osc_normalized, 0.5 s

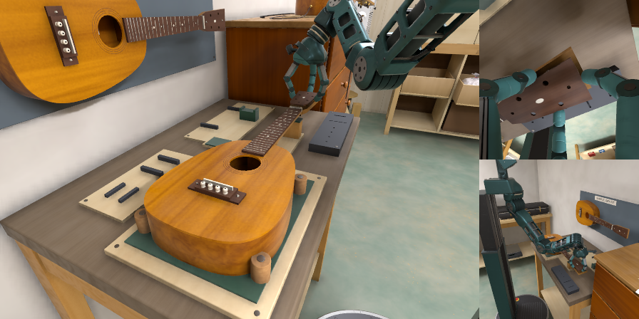R 494 -240 99, 0 0 -100, -66 -75 0, 68, tips 0 -42 152, 36 21 152, -38 22 152. Base. Camera 37 494 343, 63 -60 -50, -70 -71 -2

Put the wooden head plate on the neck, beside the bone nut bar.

[0.025, -0.030, -0.020, 0.000, 0.000, 0.000, 0.28, 0.000, 0.000, 0.000, 0.000, 0.000, 0.000, 0.000, 0.000, 0.000, 0.000, 0.000, 0.000]
